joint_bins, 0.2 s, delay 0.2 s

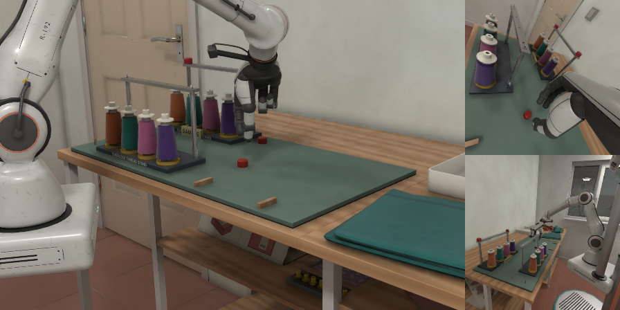R joints -14 18 102 25 67 -113, 543 262 102, -5 0 -100, 7 100 0, 36, tips 22 36 176, 33 93 177, 9 93 177, -14 57 93, -30 56 84. Torso joints 424. Base. Camera 281 -1173 466, 15 95 -28, 99 -17 -3

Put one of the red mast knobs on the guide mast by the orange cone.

128 131 130 132 124 123 69 127 120 130 128 132 129 128 132 129 128 128 131 128 128 129 128 128 128 128
